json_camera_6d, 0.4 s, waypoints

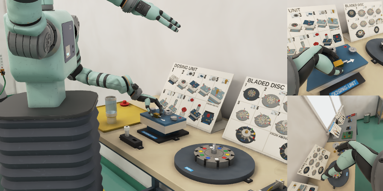R 71 -232 1043, 62 22 76, 59 51 -63, 81, tips 13 -10 103, 18 89 104, 3 90 105. L 58 84 1548, 36 89 -29, -82 15 -55, 30, tips 12 -18 105, 20 -60 105, 5 -62 105. Base. Camera 610, -2 -96 -27
{"right": {"position": [0.071, -0.232, 1.043], "rotation": [0.524, -0.832, -0.184, 0.588, 0.509, -0.629], "gripper": 0.081, "thumb": [0.013, -0.010, 0.103], "index": [0.018, 0.089, 0.104], "middle": [0.003, 0.090, 0.105]}, "left": {"position": [0.058, 0.084, 1.548], "rotation": [0.449, -0.436, -0.780, -0.820, 0.146, -0.554], "gripper": 0.030, "thumb": [0.012, -0.018, 0.105], "index": [0.020, -0.060, 0.105], "middle": [0.005, -0.062, 0.105]}, "base": [0.000, 0.000, 0.000]}

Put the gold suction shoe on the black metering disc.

{"right": {"position": [0.071, -0.232, 1.043], "rotation": [0.525, -0.832, -0.181, 0.586, 0.507, -0.631], "gripper": 0.081, "thumb": [0.013, -0.010, 0.103], "index": [0.018, 0.089, 0.104], "middle": [0.003, 0.090, 0.105]}, "left": {"position": [0.049, 0.069, 1.549], "rotation": [0.452, -0.439, -0.777, -0.816, 0.147, -0.558], "gripper": 0.032, "thumb": [0.013, -0.017, 0.105], "index": [0.020, -0.060, 0.105], "middle": [0.005, -0.063, 0.107]}, "base": [0.000, 0.000, -0.001]}
